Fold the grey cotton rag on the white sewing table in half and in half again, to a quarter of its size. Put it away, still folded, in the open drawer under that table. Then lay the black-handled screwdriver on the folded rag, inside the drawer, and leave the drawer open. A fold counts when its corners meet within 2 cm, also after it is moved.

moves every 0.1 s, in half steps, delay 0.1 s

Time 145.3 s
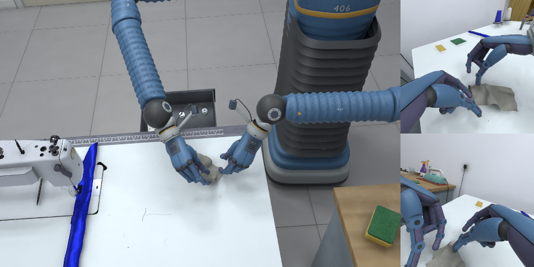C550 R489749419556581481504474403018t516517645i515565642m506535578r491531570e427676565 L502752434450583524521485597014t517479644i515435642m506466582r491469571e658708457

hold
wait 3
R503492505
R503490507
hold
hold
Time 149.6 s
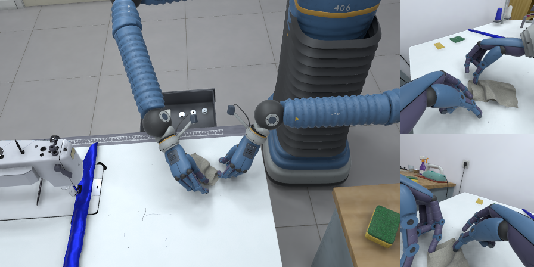C550 R487756416556581481504474403016t515519644i515565642m506535578r491531570e428677560 L501757433449583524521485597015t516481645i515436642m506466581r491469571e657712458

Rt497497499
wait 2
R502498500 L498494502
R500500500t497497499 L494484501i499492501
R500498500t496497499 L486488498
L483496495i501502499
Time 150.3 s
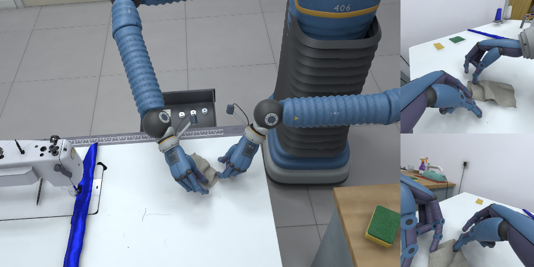C550 R487756416556581481504474403017t516518644i515565642m506535578r491531570e428677559 L500756433450583524521484596018t517481645i514430644m506466581r491469571e656711458

L489508496i501506499
L498512500
L502508502500500500500
hold
Li499500500
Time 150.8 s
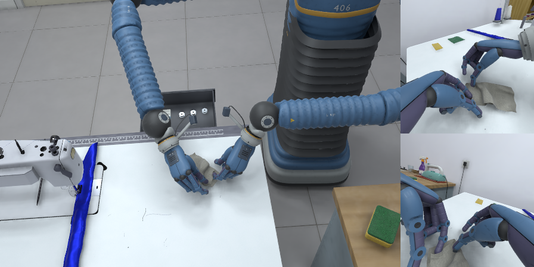C550 R487756415556581481504474403017t515518644i515565642m506535578r491531570e428677559 L497757432449583524521484596015t517481645i516435642m506466581r491469571e653712459

hold
hold
R504498499
R507500495 Li499500501
R508500491t496498499
R508500491
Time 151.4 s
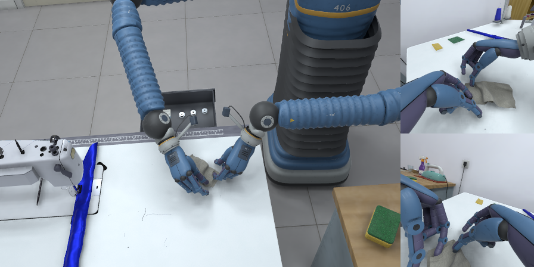C550 R488756414556581481504474403018t515517644i515565642m506535578r491531570e428677558 L497757432449583524521485597015t517481645i515435642m506466581r491469571e653712459

R507502493
R507504497 Li499499501
Rt495498499
hold
hold
L506496501e494494499
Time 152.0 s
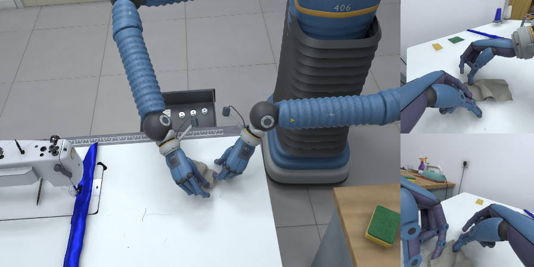C550 R488756413556581481504475403017t516517644i515565642m506535578r491531570e429677556 L497757432449583524521485597015t517481645i515436642m506466581r491469571e653712459

R506500503t494498499 L510488500i498498501
R506486503 L518476499
R503472505 L526466505i500499500
R496460509499502504500 L526460523496500497500i501501500
R487458518503506505500t500501500 L519460542493500495500i501501499
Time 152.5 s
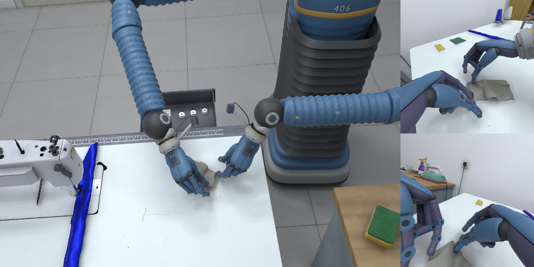C550 R488753413555581481504475403018t513517644i515565642m506535578r491531570e429676557 L501753432450583524521484597016t517481645i514434643m506466581r491469571e656709457

R475466526507512505500t502501500 L510466548491502494500e494472497
R466478532511516508500e497474528 L506474546493502495500
R461482534511518508500m501499502e496484532 L506476544493500495500
R454484541513520508500e492502545 L505480538495500495500
R447478545516522511500e488528557 L505482529495502495500
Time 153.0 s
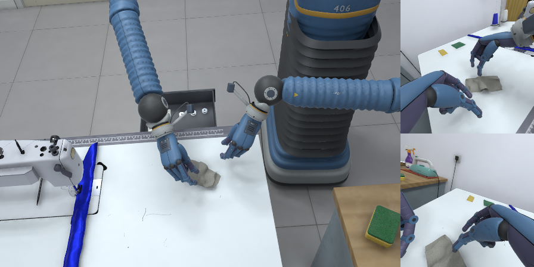C550 R479748420548586481493482402017t516518644i515565642m506535579r491531570e428668565 L503746444454587518521490597015t517481645i515435642m506466581r491469571e658703456

R442476551518524513500e487548563 L502484521t498501499m500499500
R440482552518526513500
R447482543514524511500
R464486532511516508500 Lt499503499
R480490519507508505500
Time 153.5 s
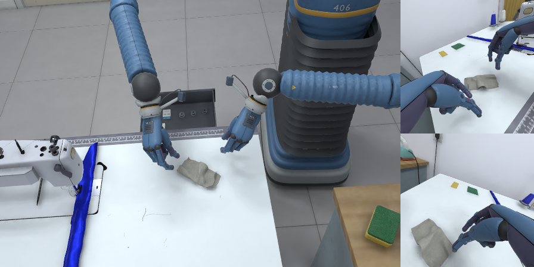C550 R463744432536592484473494404017t517518644i515565642m506535579r491531570e425682582 L504744447456588517521492597014t516479644i515435642m506466581r491469571e657700456

R495492507
hold
R502496502
Rm500500502
hold
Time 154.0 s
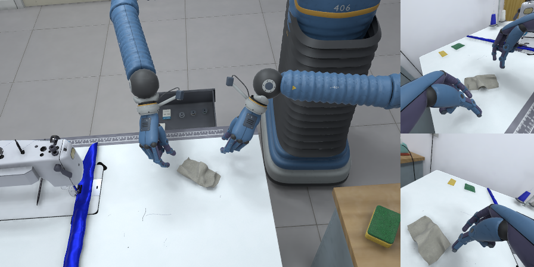C550 R461743433534593485471496405017t517518644i515565642m506535579r491531570e425685584 L504744447456588517521492597014t517479644i515435642m506466581r491469571e657700456

R504496503t499497499i500503500 L506494503
R508496501500492502500t499494499i500506500 L520490504498500498500
R514498499499480506500t499491499i500508500 L538486503496502497500
R521498496498468510500t498492499 L562480505494506497500
R527498495498458514500 L584474507493508495500e567478490
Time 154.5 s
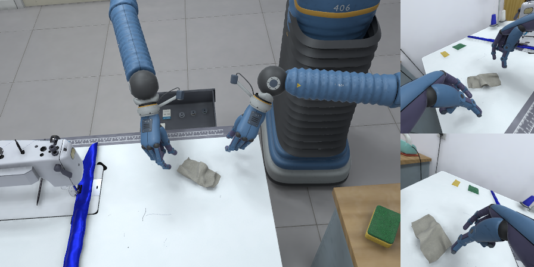C550 R462744433533594488481495402025t517513644i515572642m506534580r491531570e425683583 L509743447457589516522493597014t517479644i515435642m506466581r491469571e661699455

R531498495497452516500 L602466508491510492500e583466491
R533500496497450516500 L614462508490512490500e592464494
R531500495497448516500 L618460509490514490500e600464500
R531500495497448516500 L620462511492512490500m500500501e601464504
R533500496497448516500 L620462511492512490500t499503498e604464509
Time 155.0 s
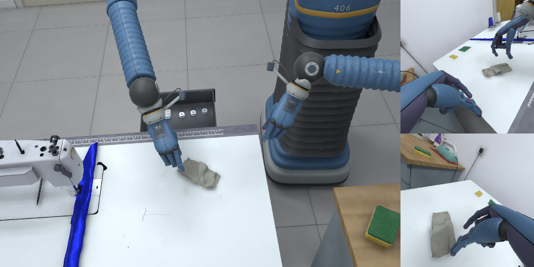C550 R470745432522598499526493404028t516511644i515574642m506534580r491531570e426670573 L538734449465593511532500595014t517479644i515435642m506466581r491469571e685691453

R533502496499448514500 L620464509492512490500e603464514
R533500496499448514500 L620460509490512490500e604464521
R531500495497450516500 L620460509490512490500e605464527
R531500497497452516500 L620462511492512490500e606468533
R527500499498456514500 L616464511492512490500e605472537
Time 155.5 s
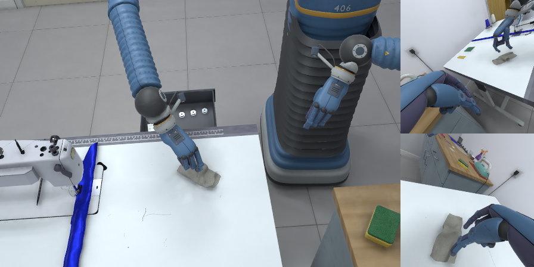C550 R477746430507600504568498426028t516511644i515574642m506534580r491531570e430663560 L570725451474596506542506591012t517477644i515435642m506466582r491469571e715681458

R520500500498466510500 L602466508492512490500e593474537
R514500501499478506500 L584472507493510493500e571482535
L560478507495506495500e550484527
L540486505497504495500e534494516
L520496504e511504504
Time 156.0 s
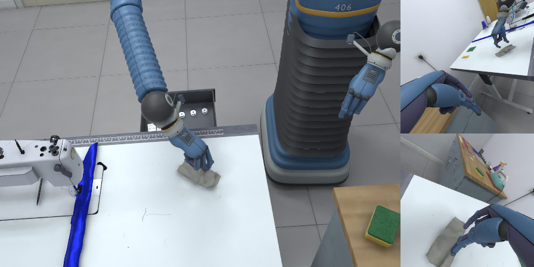C550 R481747429499600503582502443028t516511644i515574642m506534580r491531570e432660553 L592719452480598501550510586012t517477644i515435642m506466582r491469571e739673468

R502496500 Le500504498
hold
hold
L504496503
R502496502
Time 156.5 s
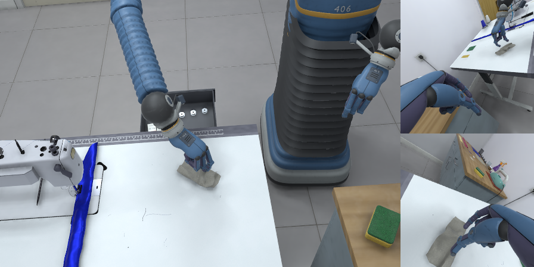C550 R481747429500600503582502443028t516511644i515574642m506534580r491531570e432661553 L594718452481598501550509586012t517477644i515435642m506466582r491469571e741674469

R502498502
R501498504
hold
hold
hold
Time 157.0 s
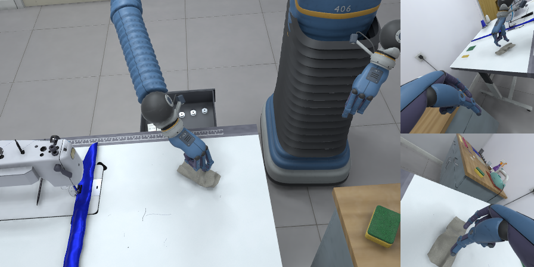C550 R480747430500600503582502443028t516511644i515574642m506534580r491531570e432661553 L594718452481598501550509586012t517477644i515435642m506466582r491469571e741674469

hold
Re499512492
Re497526493
R500496502e494534499
Re494536499
Re496528499
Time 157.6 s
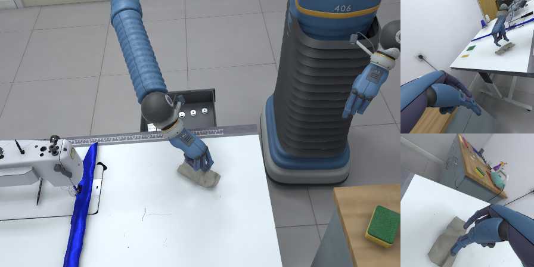C550 R480747430500600503582502443028t516511644i515574642m506534580r491531570e431666554 L594719452481598501550509586012t517477644i515435642m506466582r491469571e741674469

Re499524494
Re499522494
hold
hold
hold
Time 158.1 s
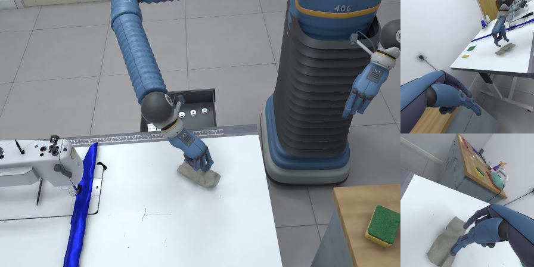C550 R480747429500600503582502443028t516511644i515574642m506534580r491531570e430671555 L594718452481598501550509586012t517477644i515435642m506466582r491469571e741673469

hold
Lt498506499
R502496502
R504506503500498502500
R506520501e507488481
R508528499e508484477
R506528499e508486477
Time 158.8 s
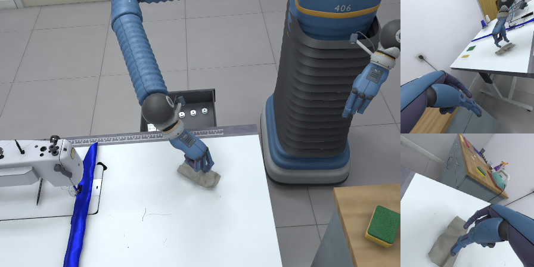C550 R481750430499600503583503444028t516511644i515574642m506534580r491531570e430670554 L594718452481598501550509586014t516479644i515435642m506466582r491469571e741673469

R504524501e507484481
R503526505e507488481
R502514502
hold
hold
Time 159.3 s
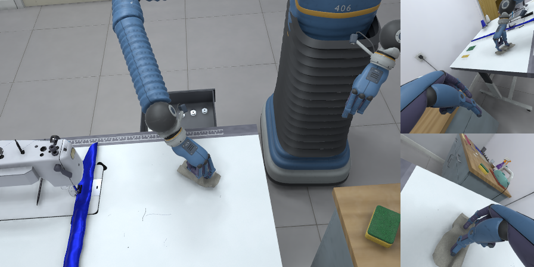C550 R481757429499600503583503444028t516511644i515574642m506534580r491531570e431667551 L594718452481598501550509586014t516479644i515435642m506466582r491469571e741673469

hold
hold
hold
R504494499
hold
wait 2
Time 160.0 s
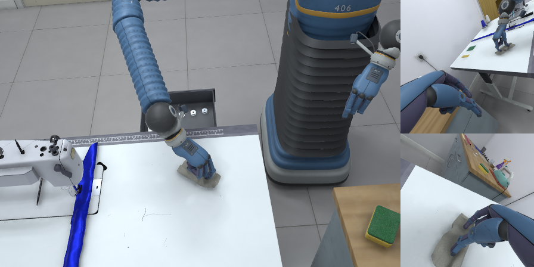C550 R482757429499600503583503444028t516511644i515574642m506534580r491531570e431667551 L594718452481598501550509586014t516479644i515435642m506466582r491469571e741673469

R502498502 Lt499503498
R502500502
R502502502 Lt499504498
R502504502
R502504502t498498500
Rt498497500
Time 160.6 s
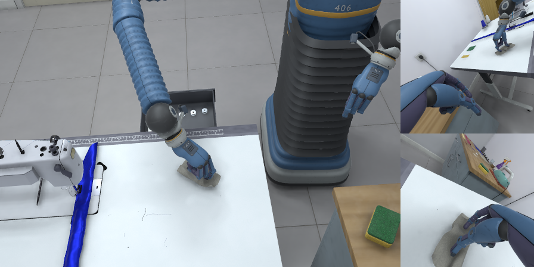C550 R482757429499600503583503444029t516510644i515573642m506534580r491531570e431667551 L594718452481598501550509586012t517477644i515435642m506466582r491469571e741673469

hold
Ri500502501
Rt498500500
Rt499502500i500499501
Rt499504500i499496500
Rt500505500i500496500
Rt499505500i500496500
Rt499505500i500496500
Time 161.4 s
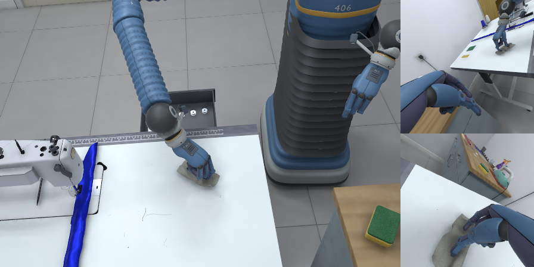C550 R482757429499600503583503444027t516510644i515569642m506535581r491531570e431667550 L594718452481598501550509586012t517477644i515435642m506466582r491469571e741673469

R502504502t499505500i500496500
Rt499505500i500496500
Rt499505500i500496500
Rt499505500i500496500
Rt499505500i500496500
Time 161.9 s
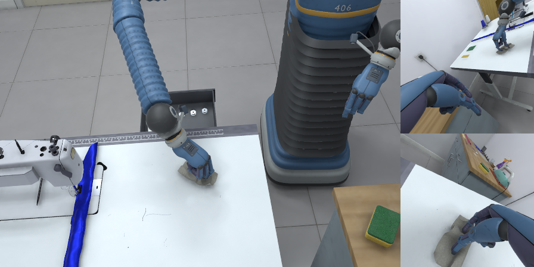C550 R482757429498600503583503444020t516514644i515563642m506535581r491531570e432667550 L594718452481598501550509586012t517477644i515435642m506466582r491469571e741673469

Rt499505500i500496500m500499500
R501502504t499505500i500496500
Rt499505500i500496500
Rt499505500i500496500
R502504502t499505500i500496500
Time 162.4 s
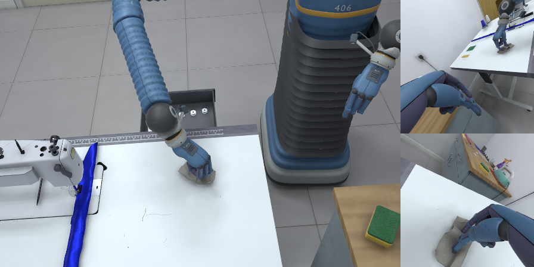C550 R482757429498600503583503444016t516516644i515558642m506535580r491531570e431667550 L594718452481598501550509586012t517477644i515435642m506466582r491469571e741673469

Rt499505500i500496500
Ri500496500
R502502502t499505500i500496500
Rt499505500i499496500
R502504502t499505500i499495500
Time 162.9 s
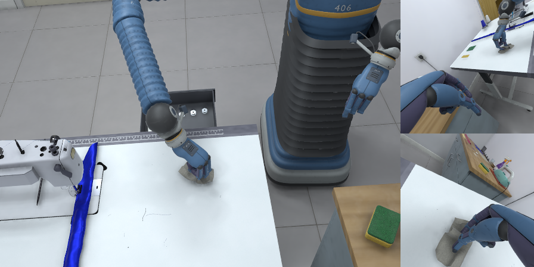C550 R482757429498600503583503444011t516517644i515552642m506536580r491531570e432667550 L594718452481598501550509586012t517477644i515435642m506466582r491469571e741673469

Rt499505500i500495500
Ri500495500
Rt499505500i500495500
R501502504i500495500
Ri501495500
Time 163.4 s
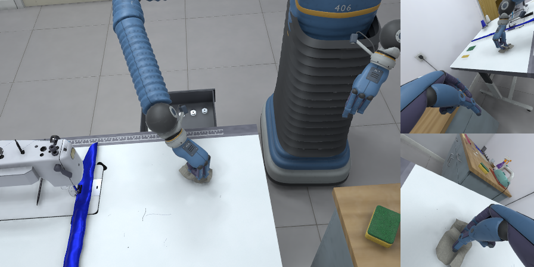C550 R482757429498600503583503444007t516518644i515545643m506536580r491531570e432667550 L594718452481598501550509586012t517477644i515435642m506466582r491469571e741673469

Rt499505500
R502504502i501494497m501499500
Rt500511500i502489494m501499497r500501497
Rt500516500i503485492m500500496r500500496
Rm500500496r500500496
Rm500500496r500501496
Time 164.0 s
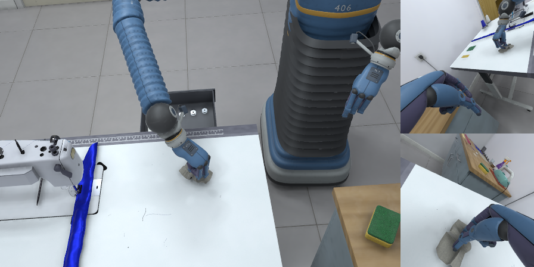C550 R482757429498600503583503444003t516520644i517539641m506536579r491532568e431667550 L594718452481598501550509586012t517477644i515435642m506466582r491469571e741673469

Rm500500496r500501496
Rr500501497
Rt499514500m501500496r500501497
Rm501500496r500501497
Rr500501497
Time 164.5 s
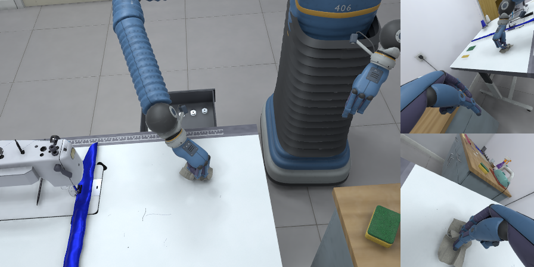C550 R482757429498600503583503444002t516521644i520539641m506537575r491533562e432667550 L594718452481598501550509586012t517477644i515435642m506466582r491469571e741673469

Rm500500496r500501497
R502490502502502502500r500502498
R499478506503510505500m500500496
R499464508507518507500
R498450512510524510500m501500496
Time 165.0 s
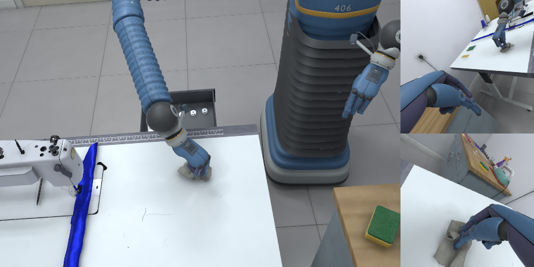C550 R481756429497600505581505441001t516522645i520540641m506537572r491536558e432666551 L594719452481598501550509586012t517477644i515435642m506466582r491469571e741673469

R504444511512530512500
R515454509512538510500m500500496 L502498502
R529466507511546506500
R539480507509552504500
R548488507508554503500t500513500m501500497
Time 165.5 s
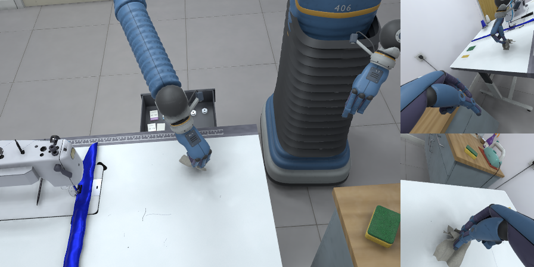C550 R483745432492598517558518420002t516522645i520540641m506538570r491536558e433656551 L594718452481598501550509586012t517477644i515435642m506466582r491469571e741673469

R554492508506554503500e521458471
R554492508506556501500
R554494508508556501500m500499497
R554494508508556501500
R554494508508556501500
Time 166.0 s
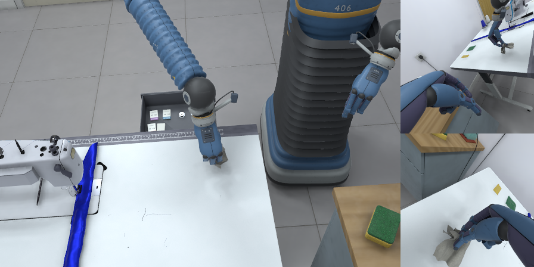C550 R497744434502597526512525404001t516522645i520540641m506538569r491536558e439644546 L594718452481598501550509586012t517477644i515435642m506466582r491469571e741673469

R551494509506556501500
R553496510506556501500
R553498510509556497500
R552500507509556494500
R550500507508556489500
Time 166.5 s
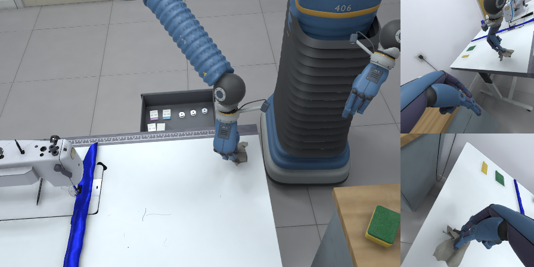C550 R511743436516595528463532413001t515522645i520540641m506538568r491536558e449631535 L594718452481598501550509586012t517477644i515435642m506466582r491469571e740673469

R549500509508554489500
R551500511508554489500
R551500511508554489500e525496464
R551502511508554487500
R551502511508554487500
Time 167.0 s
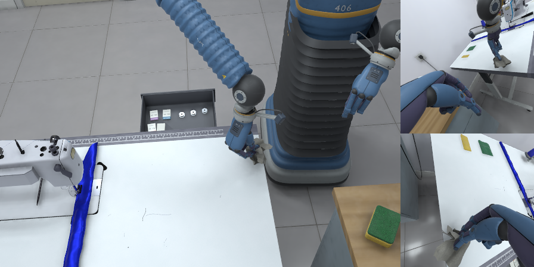C550 R526744437538590521429543444001t515522645i520540641m506538568r491536558e456626527 L594718452481598501550509586012t517477644i515435642m506466582r491469571e740673469

R551502509508554489500i498488494
R551504511508554489500
R549508511508550487500t501513500
R543516510508540487500t501514500
R535524508506526487500
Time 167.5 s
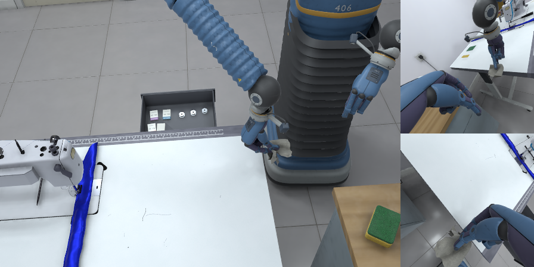C550 R540746439554584504417554486002t514522644i516540642m506538568r491536558e462624520 L594718452481598501550509586012t517477644i515435642m506466582r491469571e740673469

R526530505502512488500
R516528503500502490500
R508512501
hold
hold
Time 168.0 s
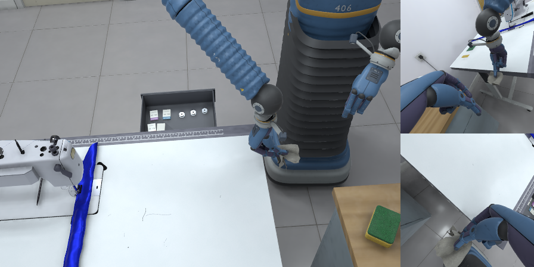C550 R546753439562579500421562497001t514522644i516540642m506538568r491536558e462629516 L594719452481598501550509586012t517477644i515435642m506466582r491469571e740673469

hold
hold
R487508502
R473516501
R457514500
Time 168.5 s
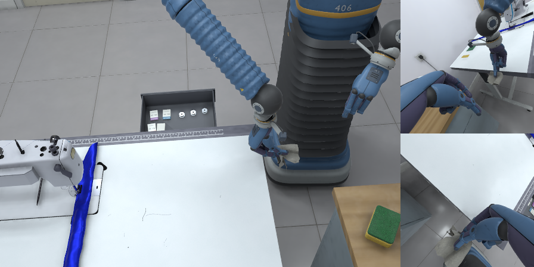C550 R545753439562579500421562497001t514522644i516540642m506538568r491536558e461629517 L594718452481598501550509586012t517477644i515435642m506466582r491469571e740673469

R447508501500502498500
R443502500
R443498500
R443498500500500500500e468526529
R443498500500500498500
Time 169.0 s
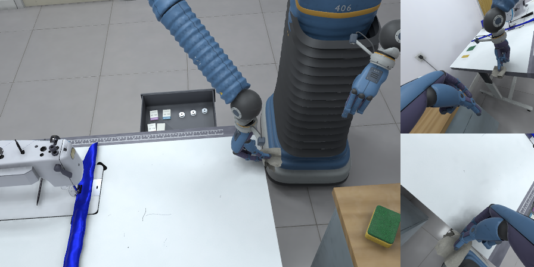C550 R531756439563578500422563498001t514522644i516540642m506538568r491536558e454634524 L594718452481598501550509586012t517477644i515435642m506466582r491469571e740673469

R443498500
R445496500498500498500
R451498501
R461498501
R480496500
